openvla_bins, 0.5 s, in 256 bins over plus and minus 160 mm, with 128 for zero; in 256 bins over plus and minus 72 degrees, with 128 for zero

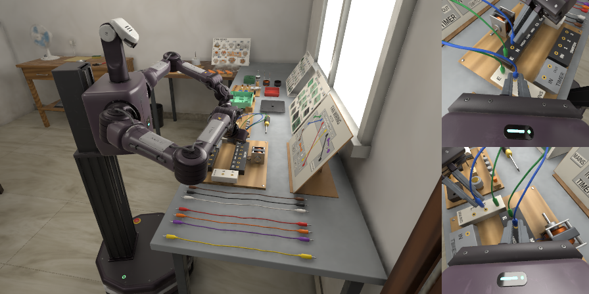R 95 -29 1197, 37 30 88, 86 24 -45, 10. L 54 -84 1293, 22 95 -23, -95 16 -25, 10. Base. Camera 657, -1 -86 -50

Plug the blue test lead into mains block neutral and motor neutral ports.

128 136 133 128 128 128 0 128 136 132 128 128 128 0 128 128 128
